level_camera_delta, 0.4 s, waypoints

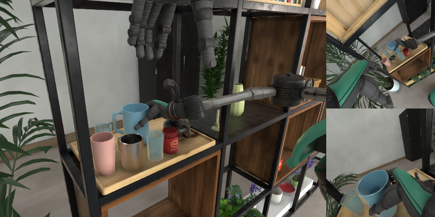R -92 302 712, -85 52 -3, -11 -12 99, 88, tips 15 -8 124, 20 97 126, 4 92 126, -13 90 123, -28 91 108. L 22 35 321, 0 100 0, 60 0 -80, 96, tips 15 12 123, 21 -106 124, 4 -106 125, -13 -107 122, -28 -104 102. Camera 429, 0 35 94, 100 0 0

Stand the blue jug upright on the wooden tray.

R501507499500500500485t501544501i501486502m500480498r500496500l500500500 L500499500
